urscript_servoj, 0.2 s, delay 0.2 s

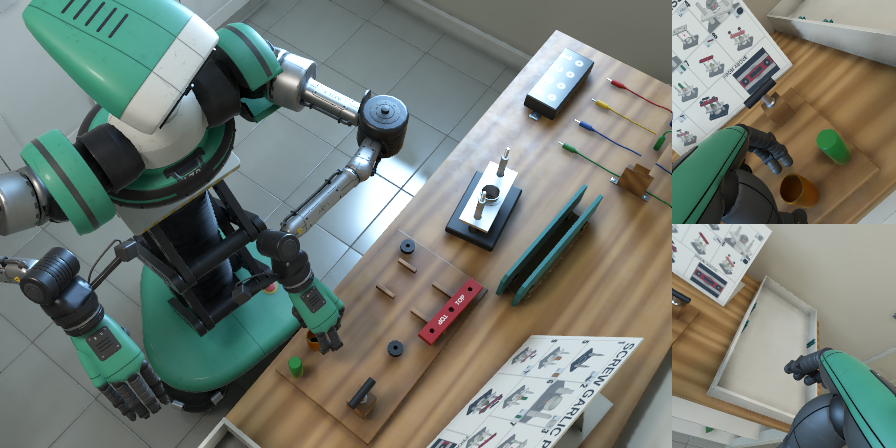R joints 8 116 29 115 105 -72 37, 457 -299 1168, 0 0 -100, 100 0 0, 96, tips 15 -12 123, 21 106 124, 4 106 125, -13 107 122, -28 104 102. L joints 95 27 -86 108 51 -88 82, 512 -6 943, -1 0 -100, -100 -3 1, 46, tips 15 -16 125, 24 -77 126, 6 -77 125, -10 -40 66, -21 -39 60. Torso joints 221. Base. Camera 935 -289 2223, -39 32 -86, 65 76 -2
servoj([0.1475, 2.0211, 0.5063, 1.9989, 1.8252, -1.2558, 0.6374]) # right
rq_move(0) # right
set_thumb([0.015, -0.012, 0.123]) # right
set_index([0.021, 0.106, 0.124]) # right
set_middle([0.004, 0.106, 0.125]) # right
set_ring([-0.013, 0.107, 0.122]) # right
set_little([-0.028, 0.104, 0.102]) # right
servoj([1.6557, 0.4634, -1.4960, 1.8793, 0.8961, -1.5434, 1.4364]) # left
rq_move(133) # left
set_thumb([0.015, -0.016, 0.125]) # left
set_index([0.024, -0.077, 0.126]) # left
set_middle([0.006, -0.077, 0.125]) # left
set_ring([-0.010, -0.040, 0.066]) # left
set_little([-0.021, -0.039, 0.060]) # left
set_torso([0.221])
set_base([0.000, 0.000, 0.0000])

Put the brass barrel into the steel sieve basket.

servoj([1.6451, 0.4659, -1.5027, 1.8793, 0.8836, -1.5333, 1.4388]) # left
rq_move(169) # left
set_thumb([0.015, -0.022, 0.125]) # left
set_index([0.024, -0.067, 0.126]) # left
set_middle([0.006, -0.069, 0.125]) # left
set_little([-0.022, -0.040, 0.059]) # left
set_base([0.000, 0.000, 0.0001])
